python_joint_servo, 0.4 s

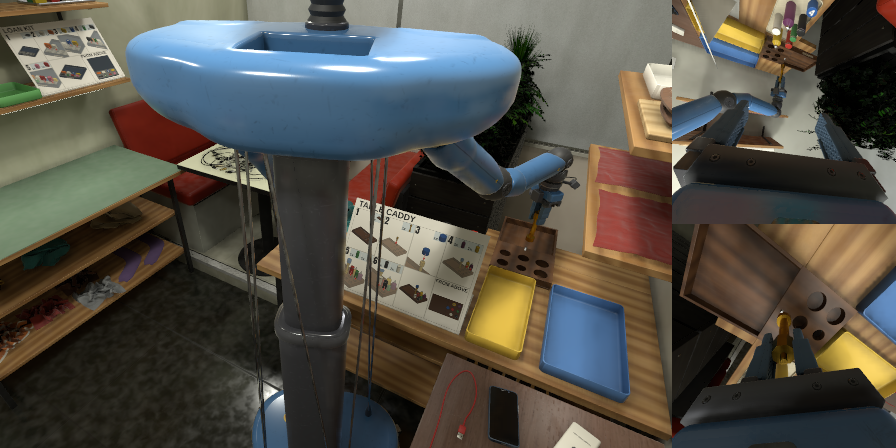R joints 48 46 50 0 -96 -163, 486 -663 175, 0 0 -100, -90 -43 0, 27. L joints -14 31 109 60 -106 -41, 511 -86 437, -3 -85 -53, 100 -4 0, 94. Torso joints 846. Base. Camera -759 -138 915, 82 12 -56, 16 -99 2
right.servo_j([0.834, 0.795, 0.880, 0.001, -1.678, -2.849])
right.gripper.move(0.027)
left.servo_j([-0.251, 0.539, 1.898, 1.045, -1.859, -0.723])
left.gripper.move(0.094)
torso.move(0.846)
base.move(0.000, 0.000, 0.000)

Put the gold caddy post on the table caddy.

right.servo_j([0.827, 0.810, 0.787, -0.001, -1.594, -2.834])
right.gripper.move(0.000)
left.servo_j([-0.251, 0.538, 1.899, 1.046, -1.859, -0.722])
